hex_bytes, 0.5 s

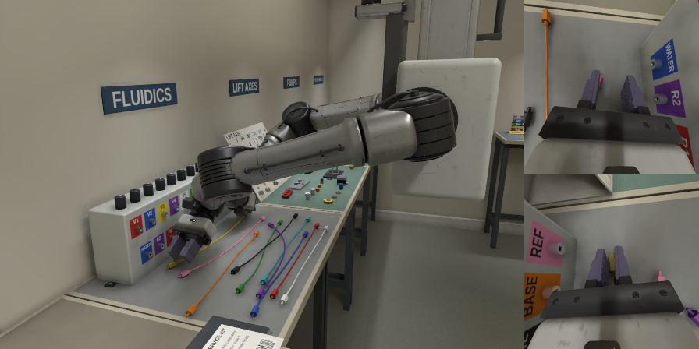R -64 461 1322, 20 58 79, 97 0 -25, 13. L -218 442 917, -40 57 -71, -87 0 49, 36. Base. Camera 494, -1 25 97, 100 2 0

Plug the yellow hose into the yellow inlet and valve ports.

9E5B3B90B56D8009E5FFF6628B25915DD8039799DF800800800
